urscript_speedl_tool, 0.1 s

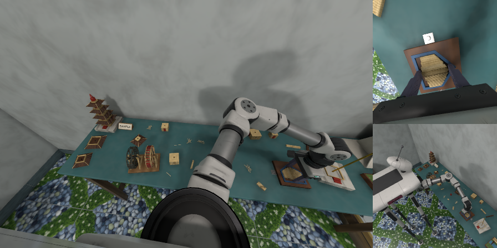R 520 607 233, -1 100 1, 13 -1 99, 65. Base. Camera 638, 0 74 67, 100 0 0

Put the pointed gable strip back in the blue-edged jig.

speedl(in_tool([0.000, 0.000, 0.000, 0.00, 0.00, 0.00]), a=5)
rq_move(74)
set_base([0.000, 0.000, 0.00])
